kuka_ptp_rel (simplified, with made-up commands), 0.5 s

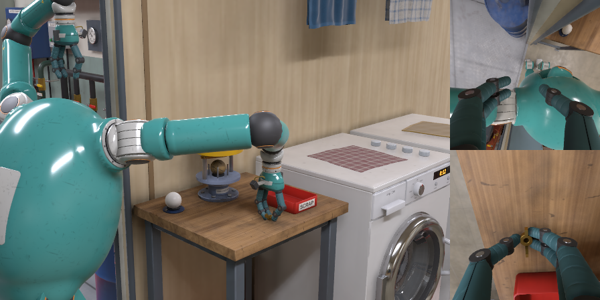R joints 92 88 -86 99 96 -69 -46, 488 -394 16, 1 0 -100, 21 98 0, 11, tips 0 -15 145, 12 12 146, -12 15 146. L joints 158 75 -61 116 -25 112 7, 200 159 450, 0 0 -100, 0 -100 0, 46, tips 0 32 145, 12 -31 147, -12 -31 147. Torso joints 417. Base. Camera -941 -1218 672, 79 55 -26, 57 -82 0

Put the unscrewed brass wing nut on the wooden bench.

R: PTP_REL {A1 2.20, A2 1.76, A3 1.82, A4 1.04, A5 1.55, A6 -3.73, A7 -0.24}
R: GRIP(32.6)
R: SET_thumb({thumb_x 0.0, thumb_y -16.4, thumb_z 1.2})
R: SET_index({index_x 0.0, index_y 16.9, index_z 1.0})
R: SET_middle({middle_x 0.0, middle_y 16.4, middle_z 1.2})
L: PTP_REL {A1 0.06, A2 0.06, A3 0.03, A4 0.05, A5 0.08, A6 0.00, A7 0.04}
